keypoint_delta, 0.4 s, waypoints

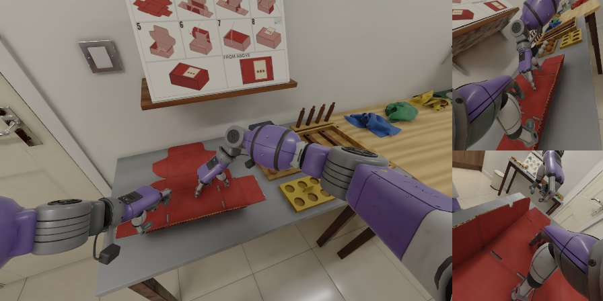R -52 517 366, -1 100 1, -92 -1 -38, 69, tips 15 -11 122, 15 102 125, 6 44 74, -10 40 66. L -185 451 237, 7 99 13, -47 15 -87, 30, tips 16 -16 107, 16 -78 107, 6 -44 74, -10 -40 66. Base. Head -15 42. Camera 530, 0 67 74, 100 0 0

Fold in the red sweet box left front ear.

R500518496493498494521502505t504504501i502490502m500500500r500500500 L476503482515499521526492501t499500500i500501500m500500500r500500499 B500500500
